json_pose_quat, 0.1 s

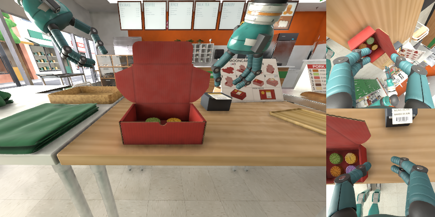R 543 -200 178, 41 1 -91, 0 -100 -1, 45, tips 0 -31 145, 12 31 147, -12 32 147. L 562 203 254, 31 -59 -75, 76 -32 57, 46, tips 0 32 146, 12 -31 146, -12 -31 146. Base. Head 0 22. Camera 201 0 228, 93 0 -38, 0 -100 0
{"right": {"position": [0.543, -0.200, 0.178], "rotation": [0.006, -0.977, 0.001, -0.212], "gripper": 0.045, "thumb": [0.000, -0.031, 0.145], "index": [0.012, 0.031, 0.147], "middle": [-0.012, 0.032, 0.147]}, "left": {"position": [0.562, 0.203, 0.254], "rotation": [0.356, 0.813, 0.461, -0.013], "gripper": 0.046, "thumb": [0.000, 0.032, 0.146], "index": [0.012, -0.031, 0.146], "middle": [-0.012, -0.031, 0.146]}, "base": [0.000, 0.000, 0.000], "head": [0.001, 0.385]}

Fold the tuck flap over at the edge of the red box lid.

{"right": {"position": [0.542, -0.200, 0.178], "thumb": [0.000, -0.032, 0.145], "index": [0.012, 0.029, 0.147], "middle": [-0.012, 0.031, 0.146]}, "left": {"position": [0.577, 0.178, 0.274], "rotation": [0.428, 0.732, 0.525, -0.079], "gripper": 0.047, "thumb": [0.000, 0.033, 0.146]}, "head": [-0.001, 0.385]}
